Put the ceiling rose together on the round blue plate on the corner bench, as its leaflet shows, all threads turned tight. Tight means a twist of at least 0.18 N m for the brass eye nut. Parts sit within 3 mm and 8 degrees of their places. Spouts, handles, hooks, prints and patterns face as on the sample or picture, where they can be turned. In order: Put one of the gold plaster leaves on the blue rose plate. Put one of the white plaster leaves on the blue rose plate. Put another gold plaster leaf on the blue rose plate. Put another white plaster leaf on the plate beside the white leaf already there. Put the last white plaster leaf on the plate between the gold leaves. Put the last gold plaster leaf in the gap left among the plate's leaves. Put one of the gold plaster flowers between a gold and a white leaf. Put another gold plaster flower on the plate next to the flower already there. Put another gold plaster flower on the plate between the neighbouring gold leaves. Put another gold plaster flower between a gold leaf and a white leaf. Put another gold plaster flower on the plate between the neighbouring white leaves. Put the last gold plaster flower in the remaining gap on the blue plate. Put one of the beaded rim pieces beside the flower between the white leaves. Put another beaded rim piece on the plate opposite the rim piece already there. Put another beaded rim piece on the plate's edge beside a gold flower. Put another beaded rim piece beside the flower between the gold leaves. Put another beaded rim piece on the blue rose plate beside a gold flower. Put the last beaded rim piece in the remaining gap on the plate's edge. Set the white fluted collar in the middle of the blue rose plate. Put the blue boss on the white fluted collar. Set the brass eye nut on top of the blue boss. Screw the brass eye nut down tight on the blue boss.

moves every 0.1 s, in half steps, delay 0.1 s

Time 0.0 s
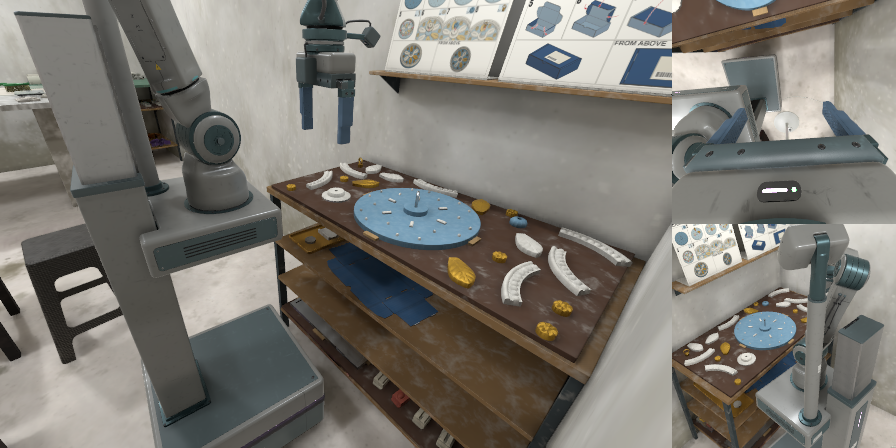C531 R495539392500600501556500417110e411460405

hold
B499500498
B498500492
B495500484
B492500475
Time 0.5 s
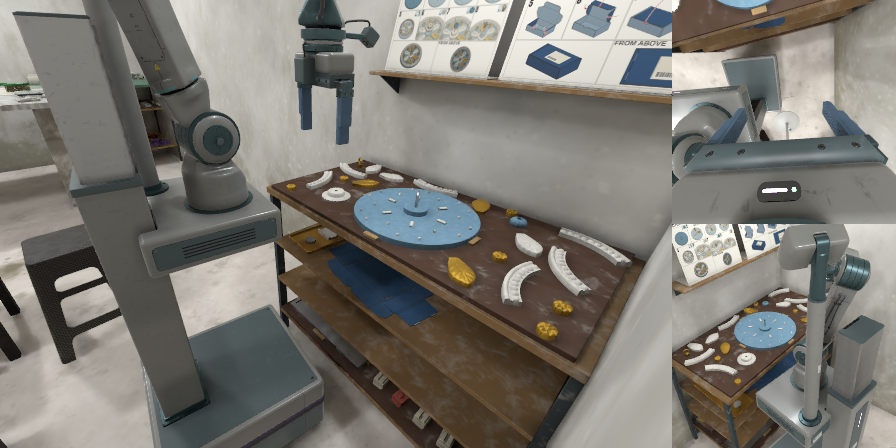C531 R495539391500600501555500416110e410460405

R499500498 B489500467
B488500460
B486501454
B483501448
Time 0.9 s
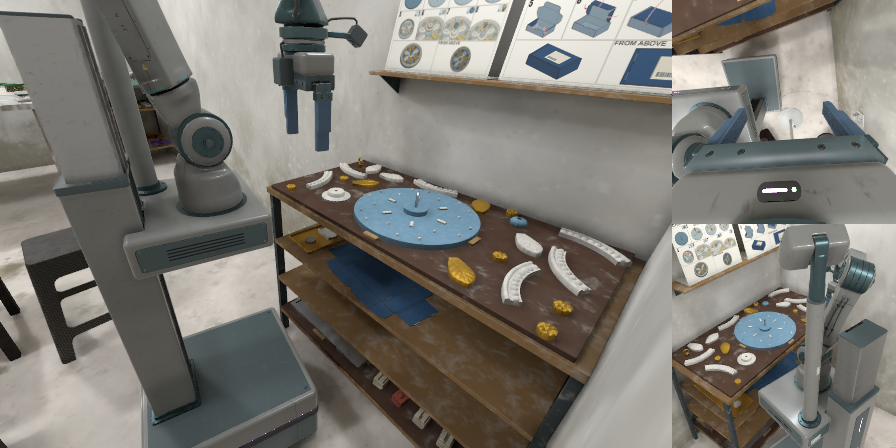C531 R487539380500600501546500411110e405460403

B481501442
B479501437
R500500500 B478501431
B476502427
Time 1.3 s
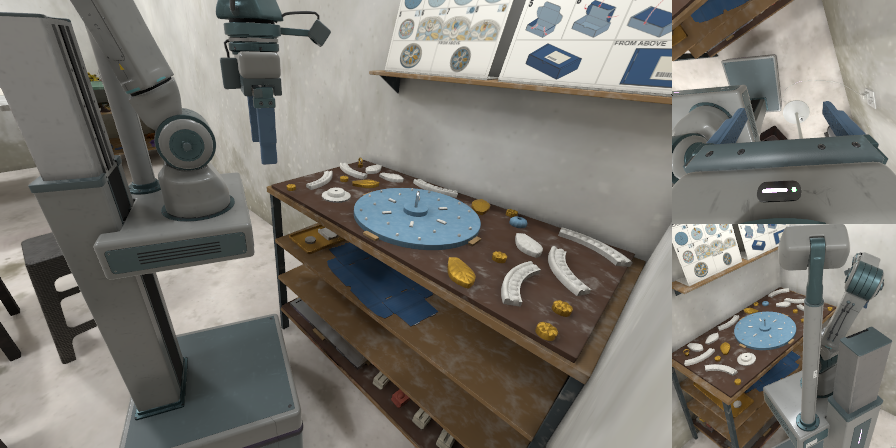C531 R471539364501600501530500404110e395460402

B475502422
B474502420
B474502419
B474502417
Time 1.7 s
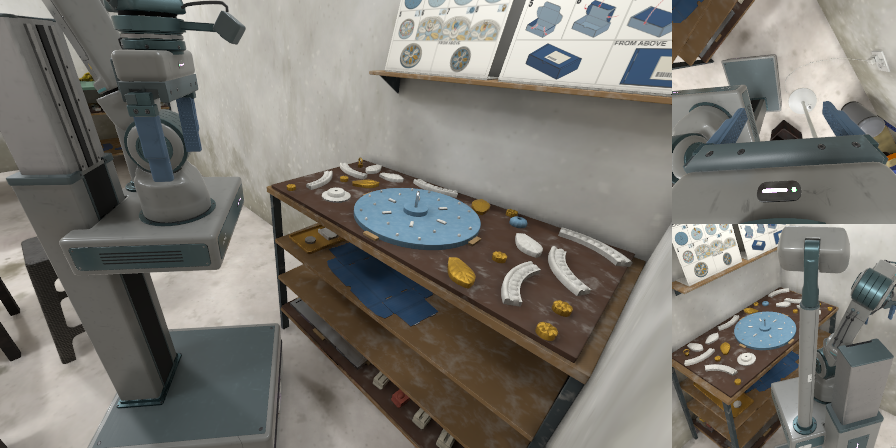C531 R446539348501600500506500400110e382460402

B473502416
B473503416
B473503417
B474502420
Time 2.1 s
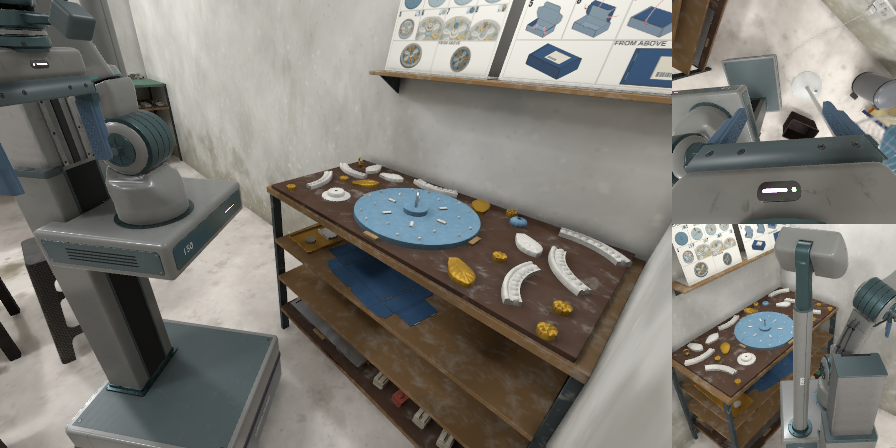C531 R416539337501600500481500402110e367460406

R500500500 B475502424
B475502425
B476502428
B478502433
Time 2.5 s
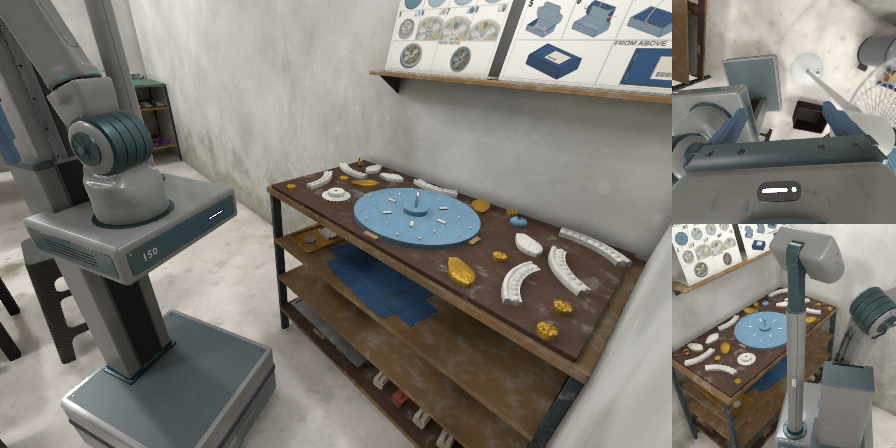C531 R386539335501600500458500409110e355460413

B480502438
B482502444
B484502451
B486501457
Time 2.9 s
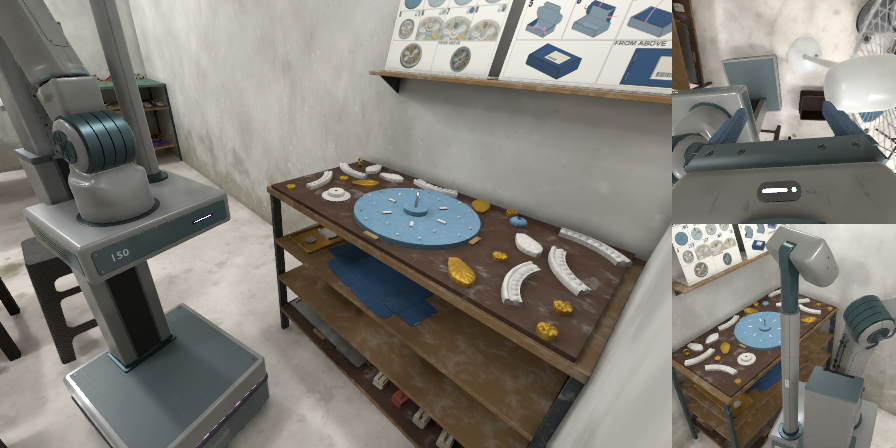C531 R363539338501600500442500418110e346460420

B488501463
B490501470
B492501476
B495501484
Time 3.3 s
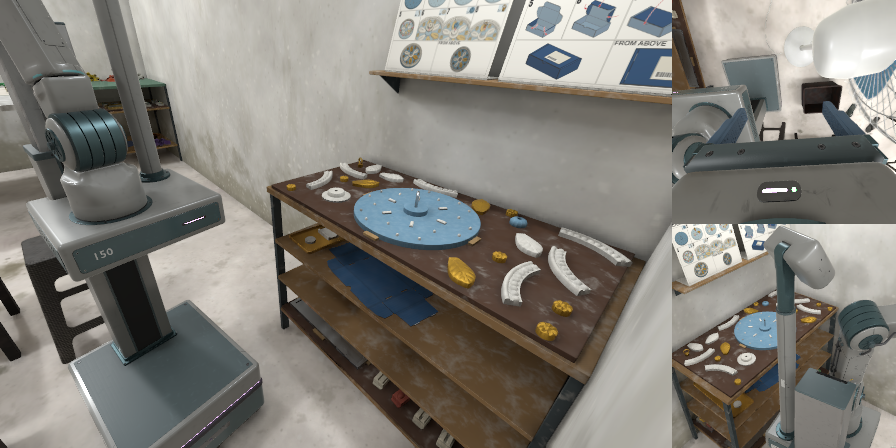C531 R350539341501600500434500425110e342460426

R503500500 B498501492
B505501495
B517501489
B531500477
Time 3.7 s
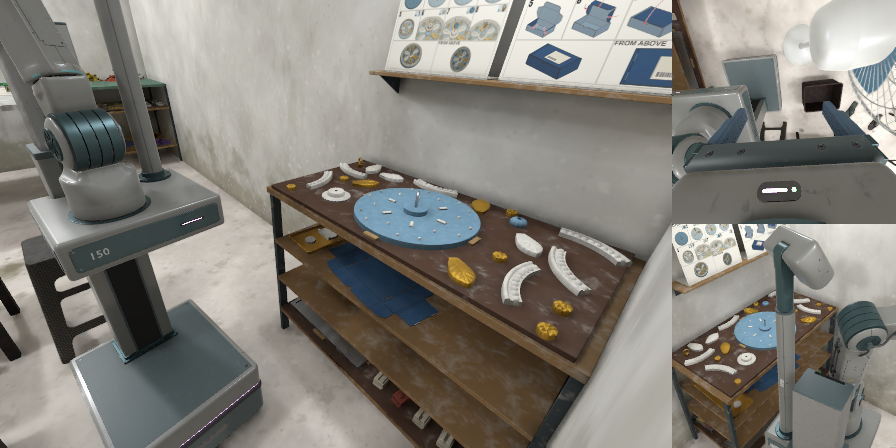C531 R349539341501600500433500426110e341460427

R502500496 B543499463
B553498455
B559498454
B561497453
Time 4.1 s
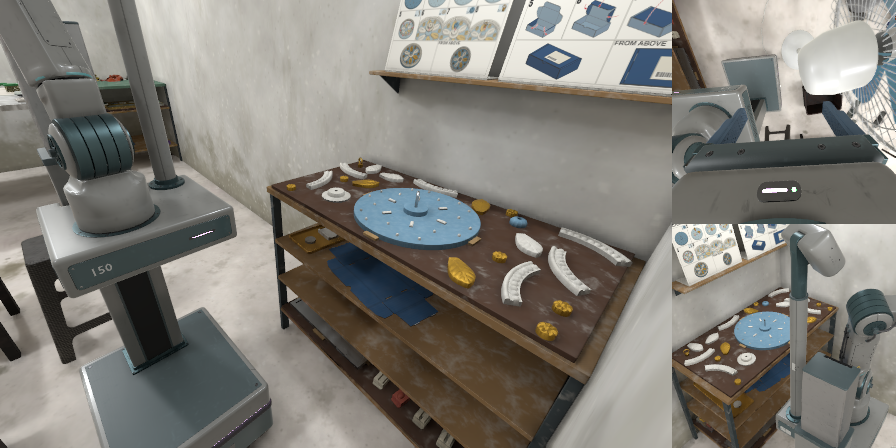C531 R355539329501600500427500432110e354460416

B559497454
B553497459
B543498468
B531498477
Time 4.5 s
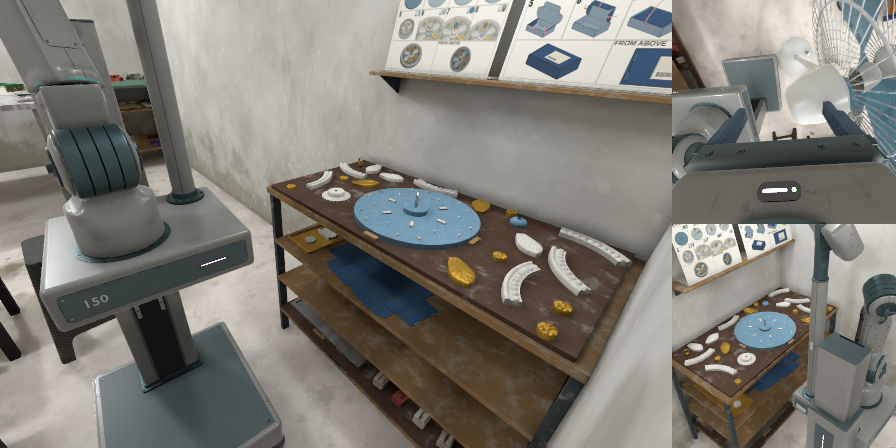C531 R362539312501600500419500441110e370460399

B517498487
R500500503 B505499497
B501499508
B503499516
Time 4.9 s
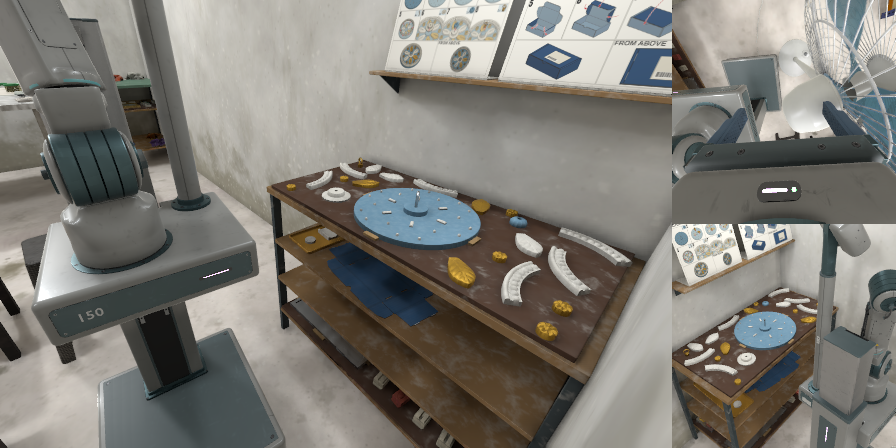C531 R362539308501600500417500444110e376460393

B506499523
R502500496 B508499528
B511499534
B513499540
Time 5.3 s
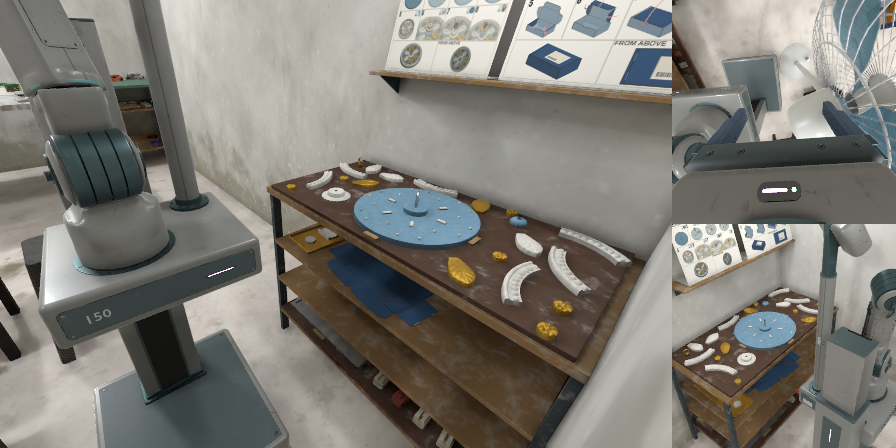C531 R369539304501600500421500439110e377460390

B515499546
R501500502 B516499552
B518500558
B519500564
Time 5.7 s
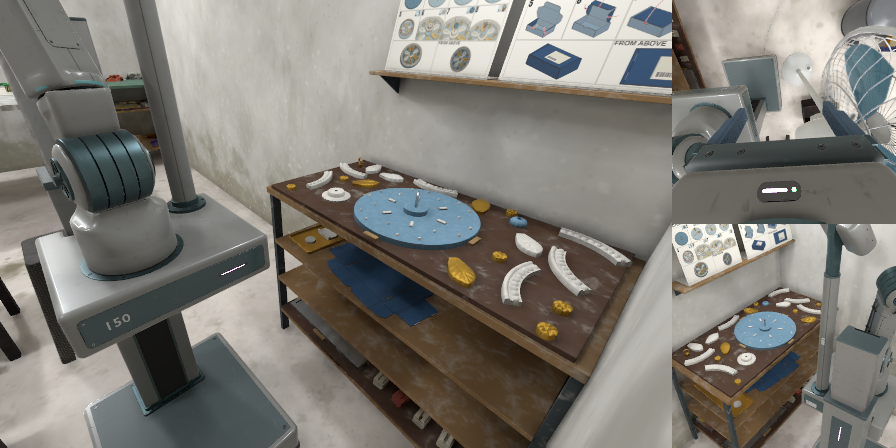C531 R385539297501600500430500429110e380460383

B521500569
B522500573
B524501579
B525501583
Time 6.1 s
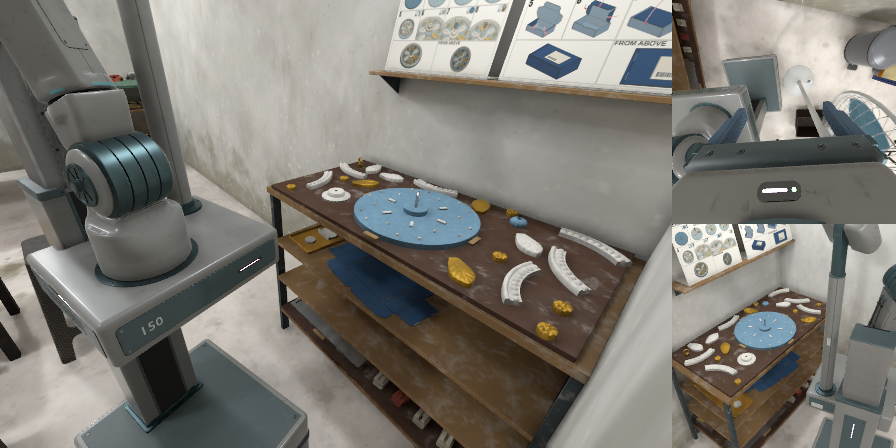C531 R408539290501600500445500417110e387460374

B526501586
B526502589
B527502593
R503500500 B528502593
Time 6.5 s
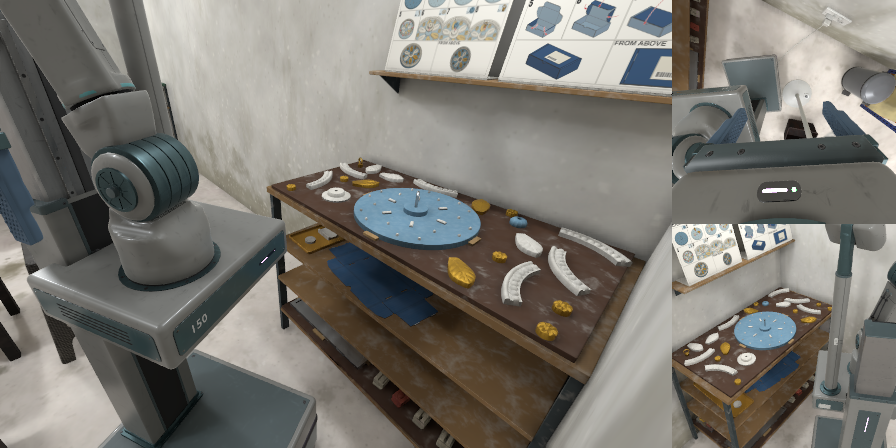C531 R438539288501600500466500406110e397460365

B528503592
B528503593
B528503592
B528503589
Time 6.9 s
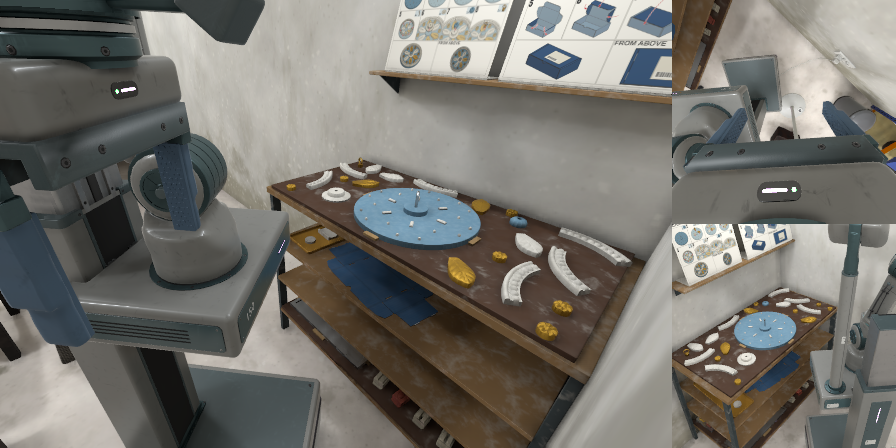C531 R471539294501600500492500400110e411460358

B528503588
B527503586
B526503582
B525503579
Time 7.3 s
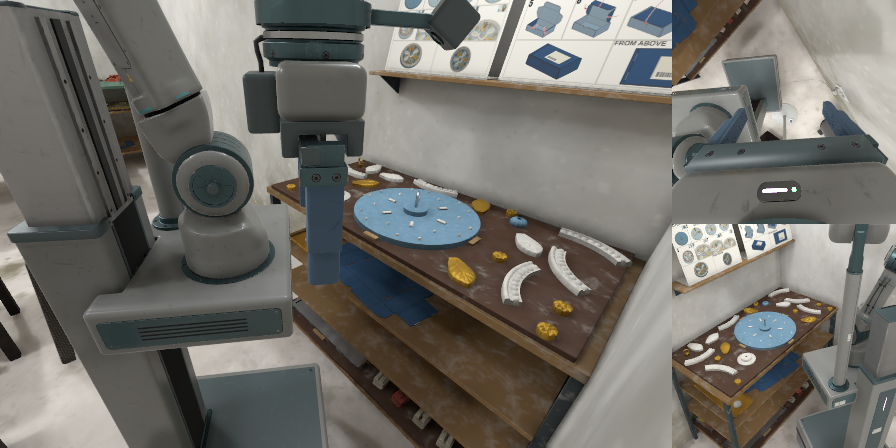C531 R500539308501600501517500401110e426460354

B524503574
B523502569
R499500498 B522502563
B520502560
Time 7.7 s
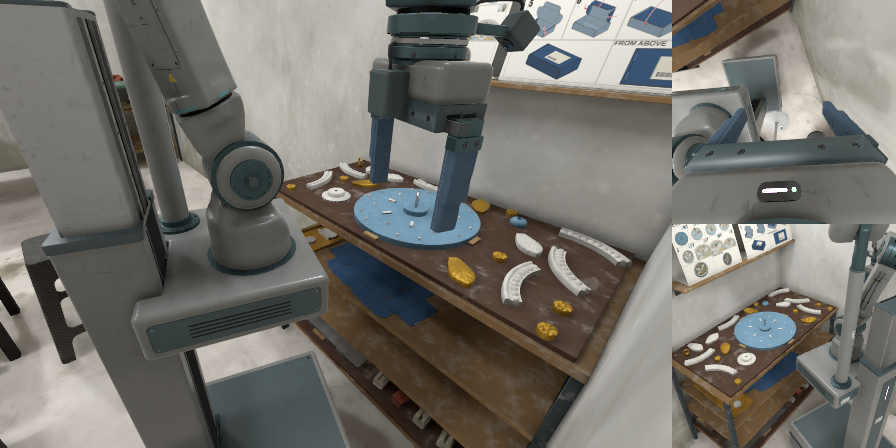C531 R521539325500600501538500408110e439460355

B518502556
B516502550
B515502543
B513502537
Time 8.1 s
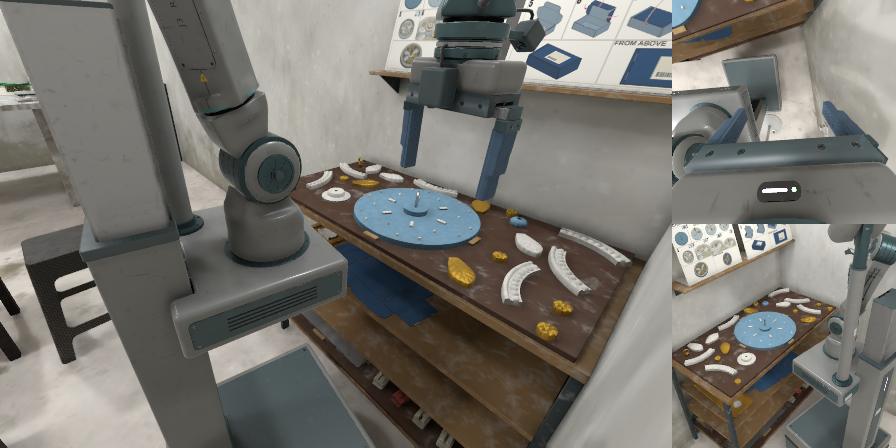C531 R534539341500600501553500415110e449460357

B511501531
B508501526
R499498498 B506501521
B504501515
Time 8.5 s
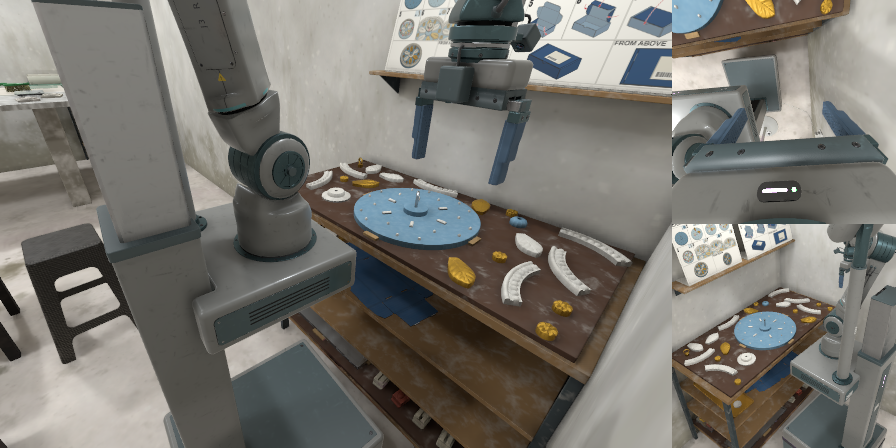C531 R541539351500600501561500420110e455460359

R499500498 B503501508
hold
hold
hold
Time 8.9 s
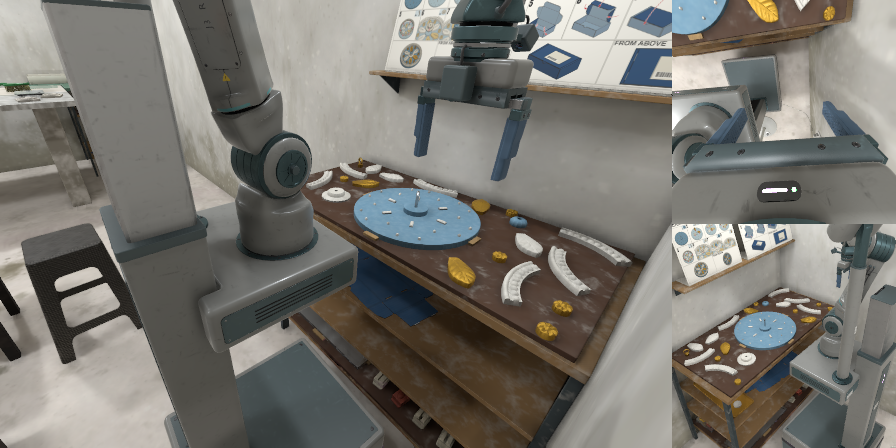C531 R542539353500600501562500422110e456460360

hold
hold
R500504500 B500500500
R500518500e500518500
R500534500e500536500
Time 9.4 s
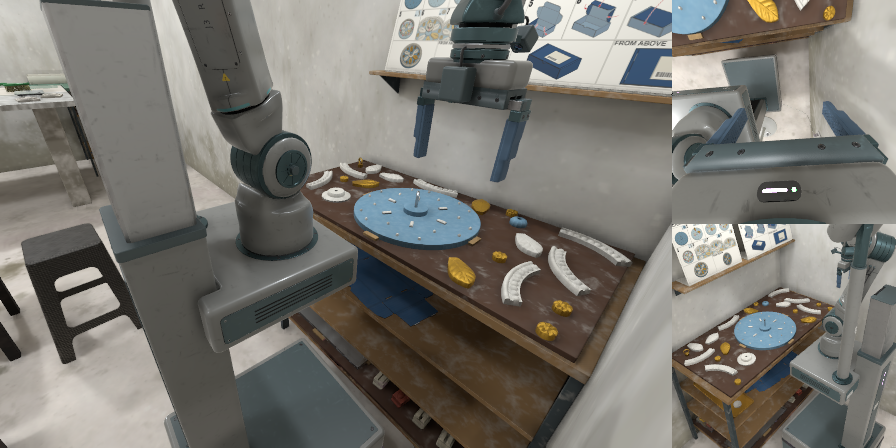C531 R542540353500600501562500422110e456460360

R500546500e500544500
R500550500e503542500
R500548500e501540502
R500542500e501540502
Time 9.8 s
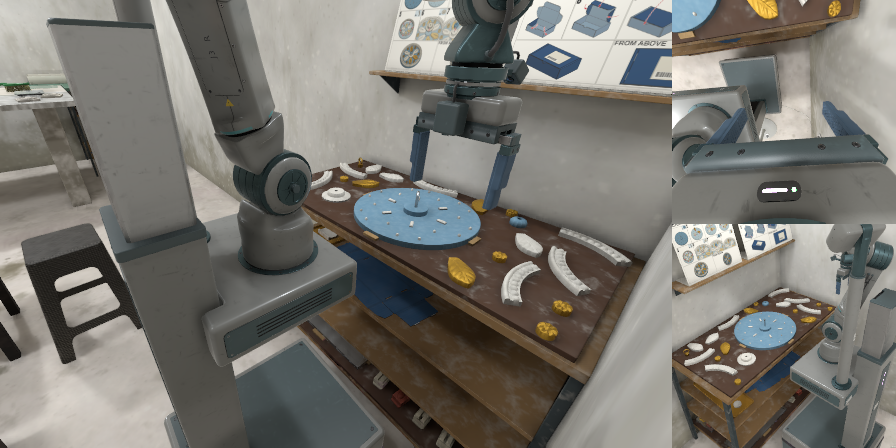C531 R542550353500600501562500422110e457468360

R500530500e497542500
R500514500e496530498
hold
hold
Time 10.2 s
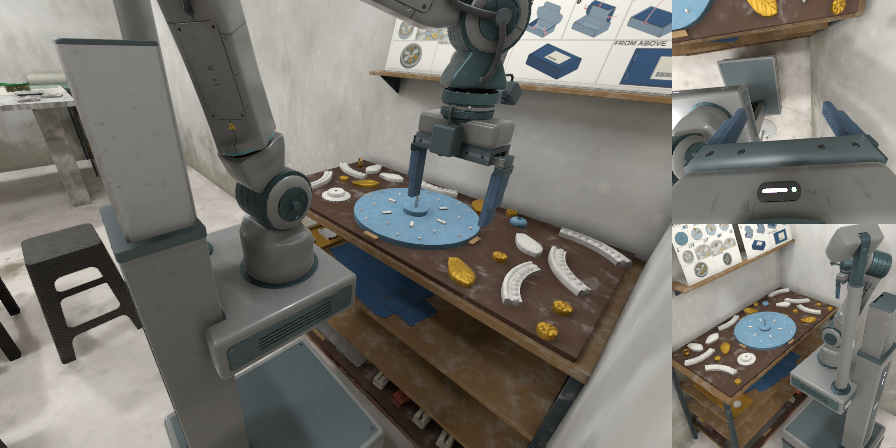C531 R542556353500600501562500422110e456476360

hold
hold
R503506510500496500461
R507512522500492500500
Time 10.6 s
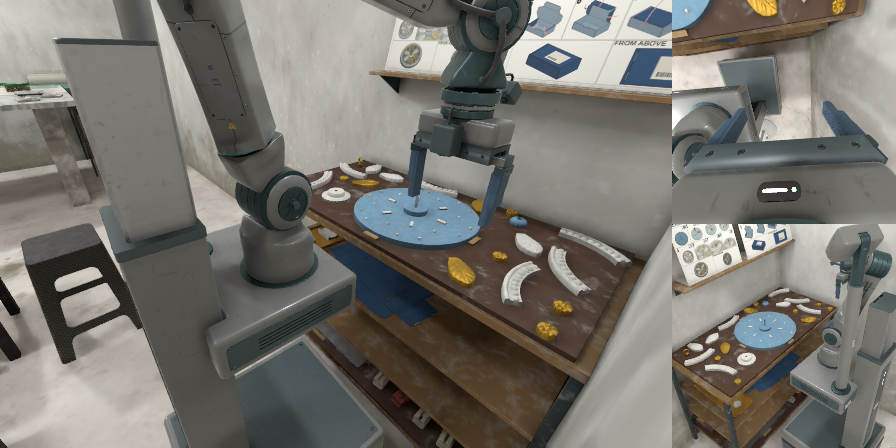C531 R542556353500600501562500422110e456476360

R515520539500486500500
R520530555500478500500
R525540572500472500500
R529546584500468500500
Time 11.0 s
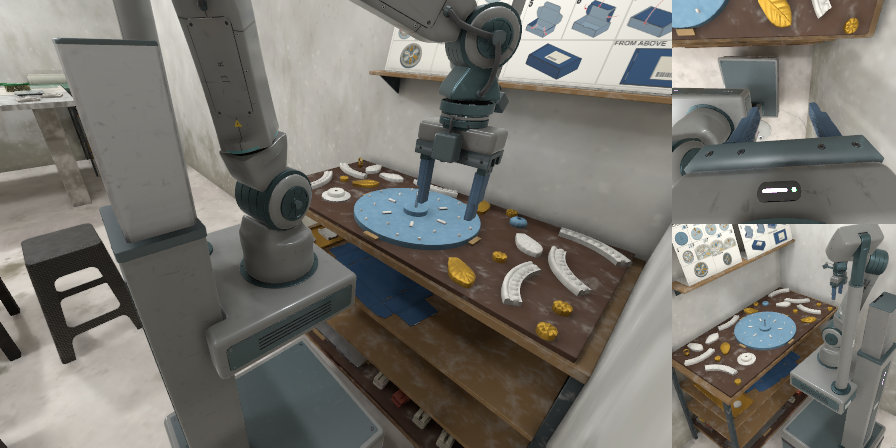C531 R545561363500600501572500431071e460475362

R531550590500466500500
R533552586500464500500
R535556569502464499500
R539562551502464499500
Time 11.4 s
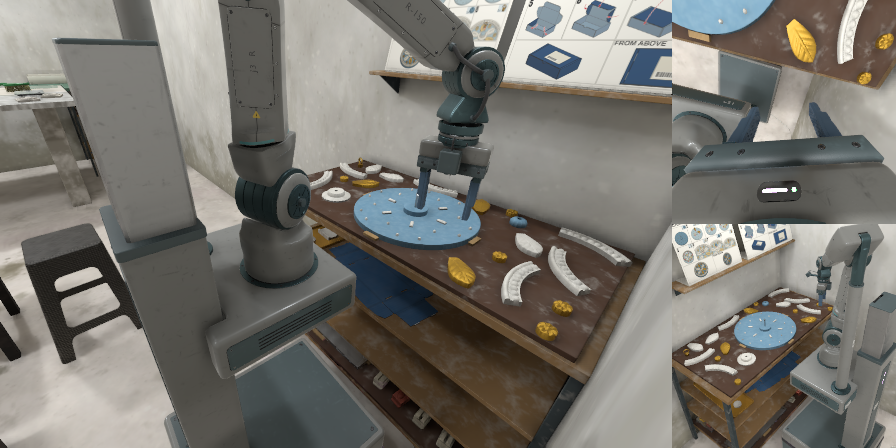C531 R552572382500600500588501452071e473472373

R545570526499464498500e584510640
R550578507499466498500
R555584493500466500500
R554582492502466499500
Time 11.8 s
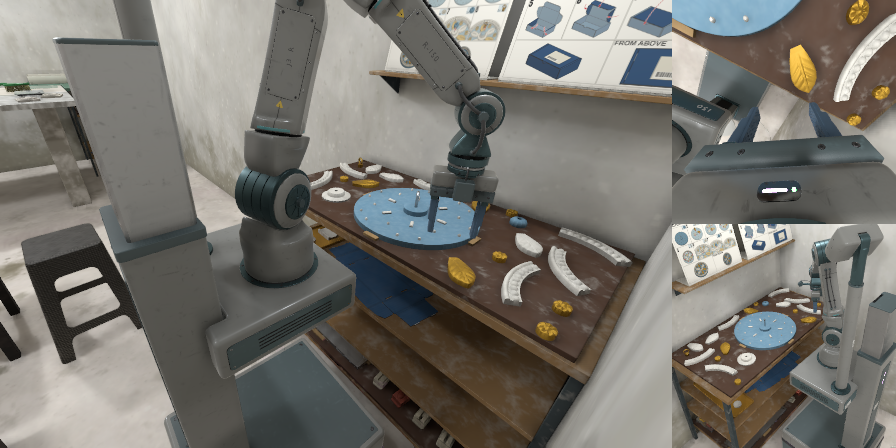C531 R562588387500600500597500476071e492474400

R547570499502470499500
R538554507500474497500
R527536512499482498500
R517520512500488500500
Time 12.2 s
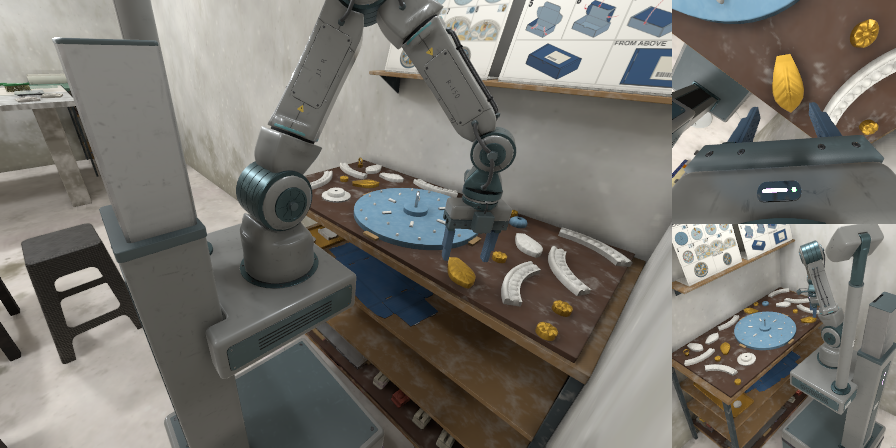C531 R572602387501600500600499497071e511483410

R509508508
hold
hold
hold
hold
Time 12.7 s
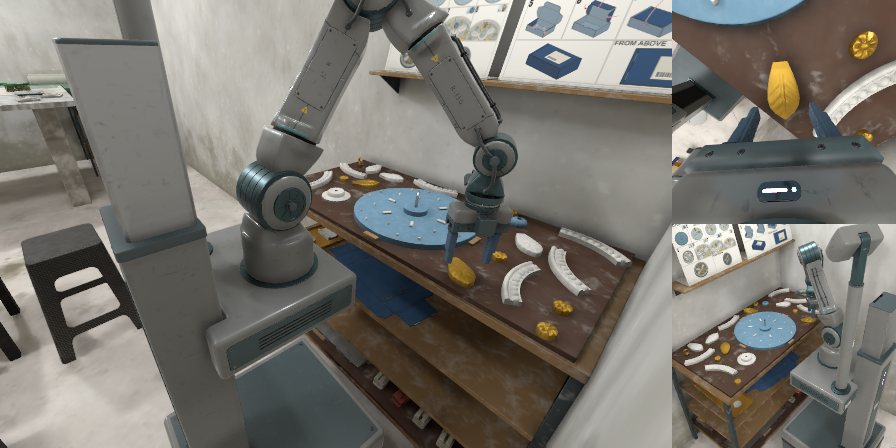C531 R573604389501600500600499501071e514484411

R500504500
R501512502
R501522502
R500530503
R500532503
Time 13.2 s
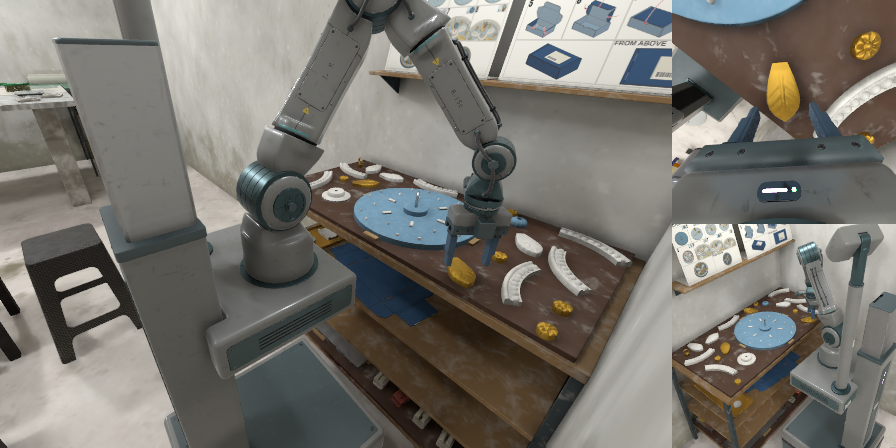C531 R573607389501600500600499501071e516486411

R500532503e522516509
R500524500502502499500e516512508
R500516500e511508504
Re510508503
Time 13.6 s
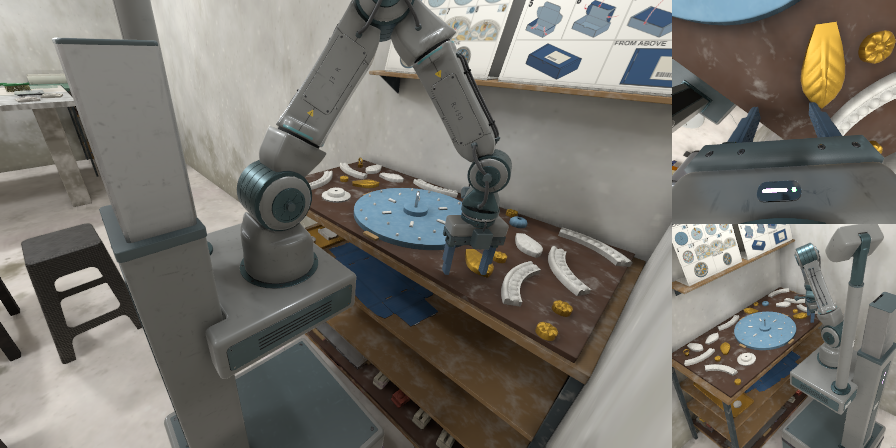C531 R574612389502600501600498500071e519488412

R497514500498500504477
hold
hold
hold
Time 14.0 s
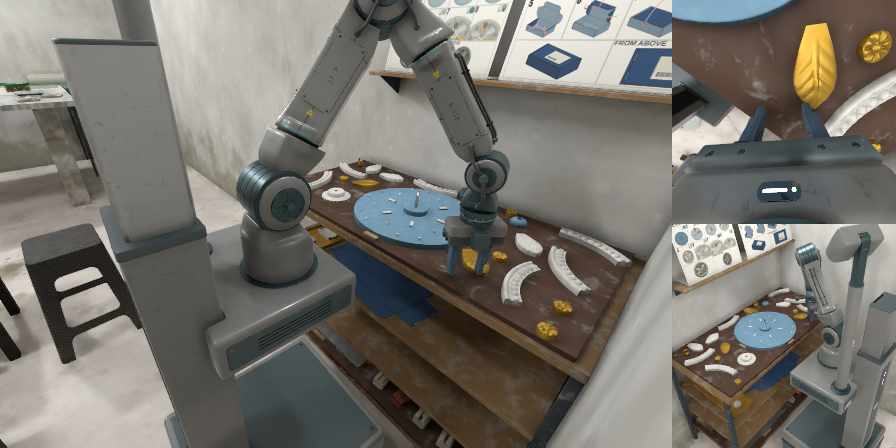C531 R574612389504600501600496500048e519488412

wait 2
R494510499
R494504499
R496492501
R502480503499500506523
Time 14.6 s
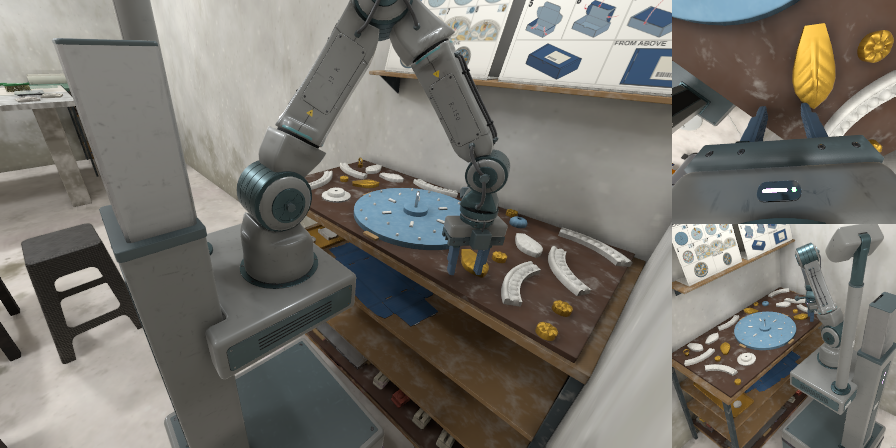C531 R574612389503600501600497500048e519488412

R517470512500498503500
R528470524
R538474534500498500500
R542482536500498500500
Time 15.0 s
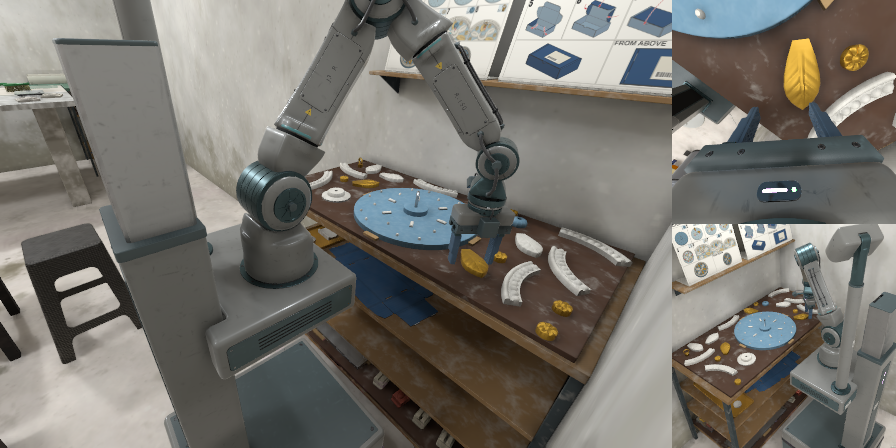C531 R578606393501600501600499501071e517487413

R536488531
R526494521500498500500
R513496510
R504500502
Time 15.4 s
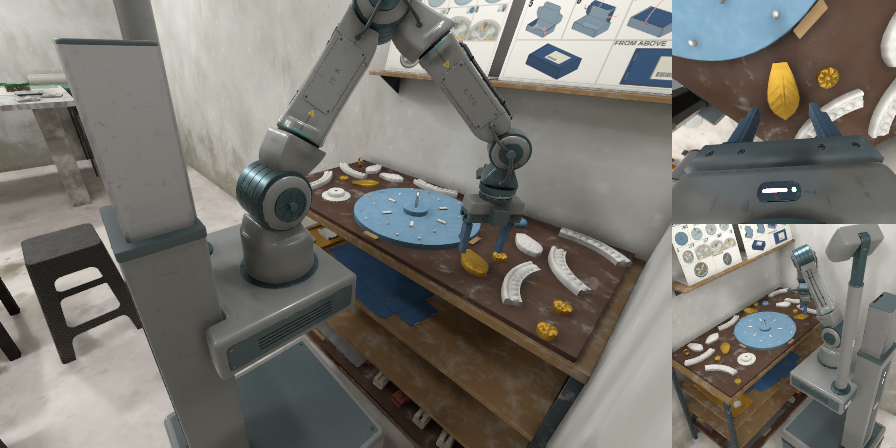C531 R585604399501600500600499503071e519489416

hold
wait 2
R500504500
R500512500
R499522498
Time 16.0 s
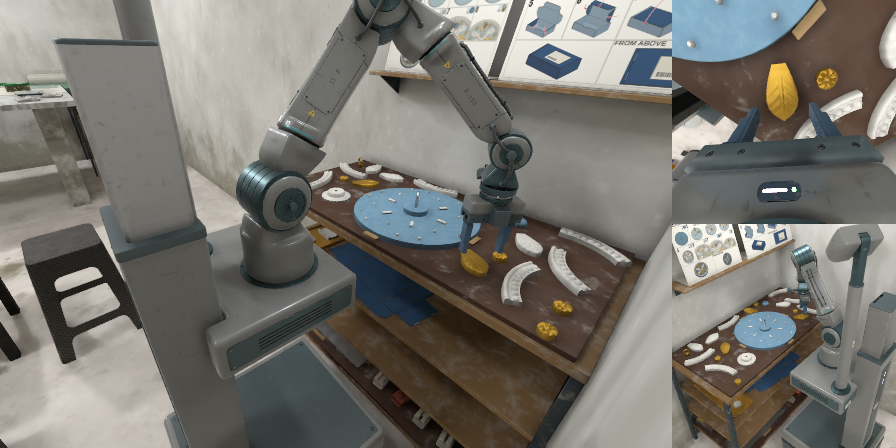C531 R585604399501600501600499503071e519490417

R497530500
R498534501
R500532500500502500500e520516510
R499524498e516514511
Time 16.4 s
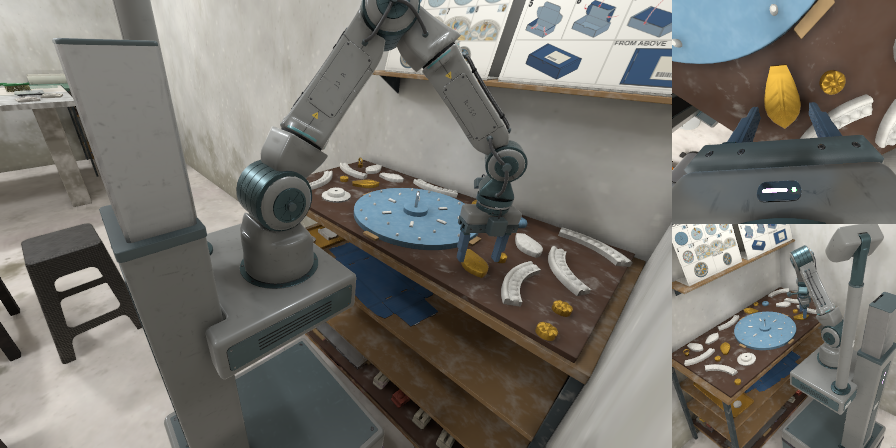C531 R585611399501600501600499503071e522492417

R500514500
R500508500
hold
hold
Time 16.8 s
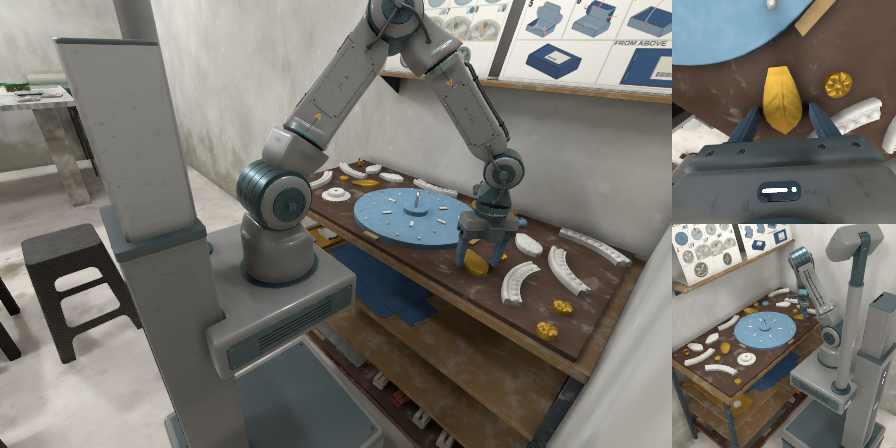C531 R585614399501600501600499502071e525494419

R500498500500500500477
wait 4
R500500500500500500490
hold
hold
R500496500
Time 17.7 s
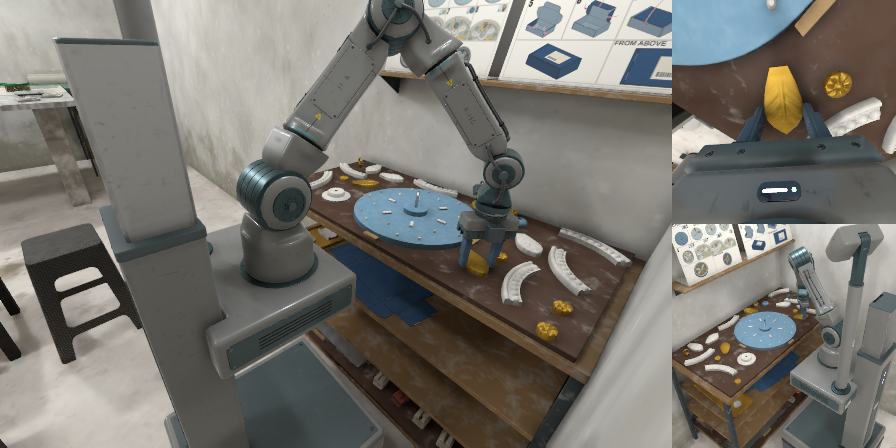C531 R585614399501600500600499502054e525494419

R498490501
R499482508500496500500
R498476517500492500500
R497468535500486500500
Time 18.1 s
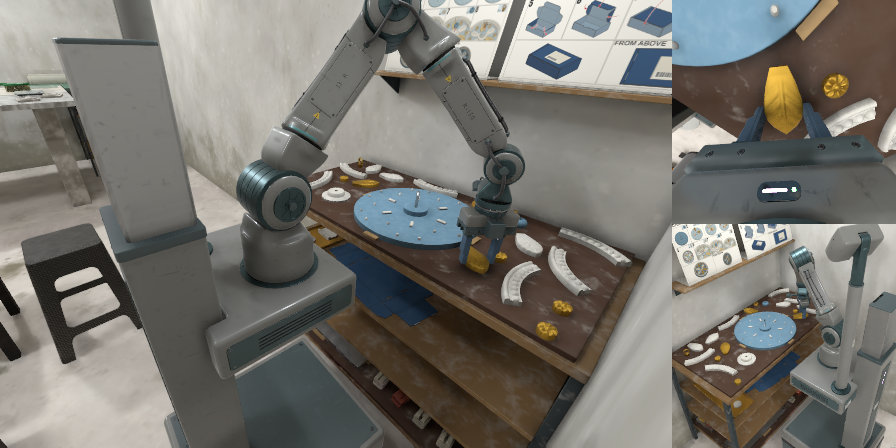C531 R584611400501600500600499504054e523493418

R494462555500478500500
R492458572500470500500
R490458583500464500500
R488460587500462500500
